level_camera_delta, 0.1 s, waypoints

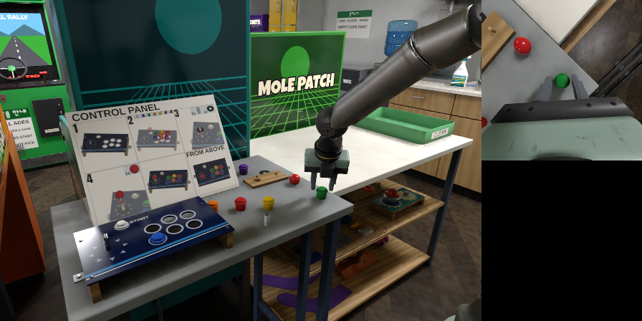R 229 415 814, 6 93 36, 99 0 -16, 39. Base. Camera 456, 0 38 92, 100 1 0

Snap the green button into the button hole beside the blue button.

R500500500500500500461 B500500500
